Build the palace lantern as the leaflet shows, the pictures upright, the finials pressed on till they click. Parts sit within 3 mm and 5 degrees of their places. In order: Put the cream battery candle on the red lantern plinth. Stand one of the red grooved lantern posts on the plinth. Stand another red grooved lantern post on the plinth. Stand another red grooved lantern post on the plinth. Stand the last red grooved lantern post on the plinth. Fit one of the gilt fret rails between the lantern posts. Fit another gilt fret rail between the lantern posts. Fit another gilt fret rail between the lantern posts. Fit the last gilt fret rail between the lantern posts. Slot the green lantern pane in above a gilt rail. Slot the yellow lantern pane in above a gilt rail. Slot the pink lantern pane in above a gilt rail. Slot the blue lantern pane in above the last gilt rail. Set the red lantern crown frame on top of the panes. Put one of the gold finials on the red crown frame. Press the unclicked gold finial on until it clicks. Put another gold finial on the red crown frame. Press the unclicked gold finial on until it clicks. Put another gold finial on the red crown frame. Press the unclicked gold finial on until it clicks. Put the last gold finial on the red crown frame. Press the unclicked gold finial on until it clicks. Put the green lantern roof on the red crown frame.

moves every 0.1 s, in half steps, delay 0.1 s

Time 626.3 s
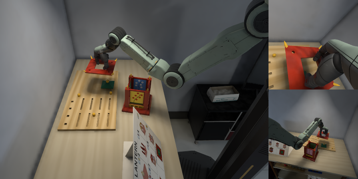C541 R465659483499600501433499574028t523531646i520603651m508552590r487548580e561638426

R594486451497508498500
R594486451497506496500
R594486451499506497500
R594488451499506497500
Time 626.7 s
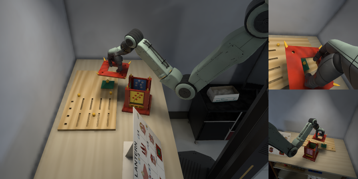C541 R486656472499600501437499578028t523531646i520603651m508552590r487548580e576647418

R594490451497506496500
R595492452497508496500
R586500457
R574512461499506497500
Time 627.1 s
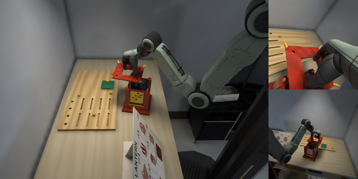C541 R507653461499600500441499581028t523531646i520603651m508552590r487548580e591652410

R551524474
R523530488
R506524497
R500510500498500499500
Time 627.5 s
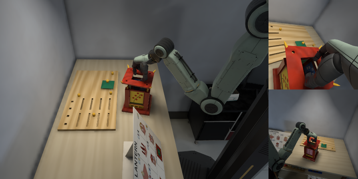C541 R516659456500600500443499582028t523531646i520603651m508552590r487548580e600653406

hold
hold
hold
hold
